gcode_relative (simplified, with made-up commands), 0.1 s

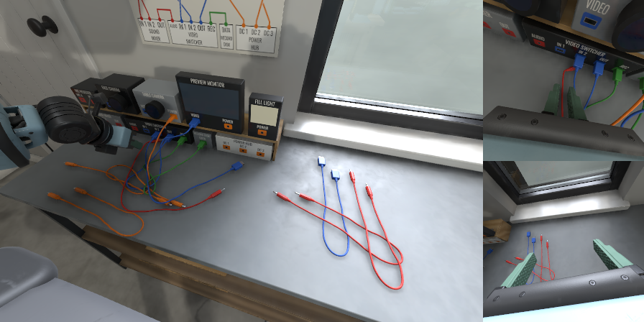R 505 -343 264, 69 11 -71, 15 -99 -1, 110. L 563 467 43, 59 6 -81, 10 -99 0, 17. Base. Head 17 46. Camera 230 24 432, 67 21 -72, 29 -96 0

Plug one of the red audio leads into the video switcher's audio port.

T2 G91 G1 X0.2 Y-1.1 Z-4.1
